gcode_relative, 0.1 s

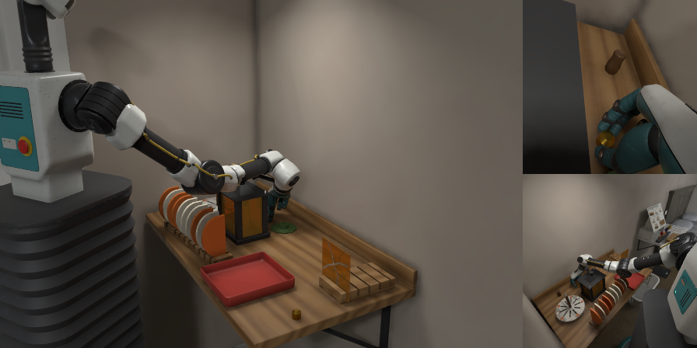R 591 -324 18, -9 18 -98, 88 47 0, 16, tips 15 30 125, 24 60 126, 6 62 126, -10 40 66, -21 39 59. Base. Camera -804 -1035 666, 84 45 -30, 47 -88 -1

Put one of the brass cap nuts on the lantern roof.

G91 G1 X0.7 Y0.4 Z-0.9 A0.0 B0.0 C0.0 S0.4
M100 (thumb) -0.2 1.5 -0.4
M100 (middle) 0.0 -1.0 -0.3
M100 (ring) 0.0 -1.0 -1.0
